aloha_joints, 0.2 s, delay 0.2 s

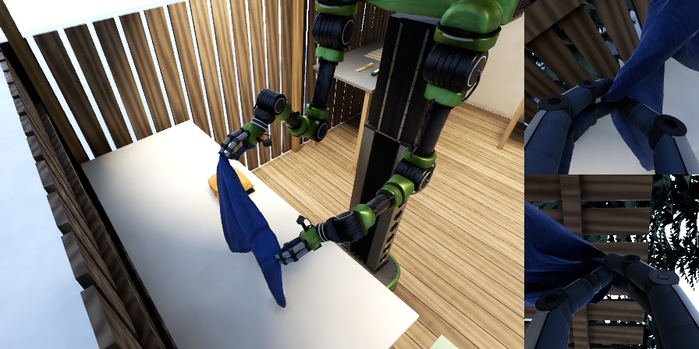R joints -11 9 129 -1 -91 -5, 646 -111 538, 97 22 -4, 2 9 100, 0, tips 0 -5 145, 12 2 147, -12 6 147. L joints 3 -1 97 48 -66 10, 645 138 275, 94 -21 -27, -33 -77 -54, 0, tips 0 5 146, 12 -6 147, -12 -4 147. Torso joints 827. Base. Camera 1004 590 1134, -43 -62 -66, -79 61 -5
[0.047, -0.014, 1.700, 0.841, -1.147, 0.173, 0.00, 0.000, 0.005, 0.146, 0.012, -0.006, 0.147, -0.012, -0.004, 0.147, -0.186, 0.164, 2.257, -0.021, -1.582, -0.088, 0.00, 0.000, -0.005, 0.145, 0.012, 0.002, 0.147, -0.012, 0.006, 0.147, 0.827, 0.000, 0.000, 0.000]

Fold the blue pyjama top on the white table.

[0.164, -0.038, 1.924, 0.658, -1.405, 0.053, 0.00, 0.000, -0.020, 0.130, 0.012, 0.016, 0.136, -0.012, 0.016, 0.136, -0.120, 0.077, 2.288, 0.047, -1.563, -0.224, 0.00, 0.000, 0.019, 0.131, 0.012, -0.018, 0.136, -0.012, -0.015, 0.136, 0.827, 0.000, 0.000, 0.000]
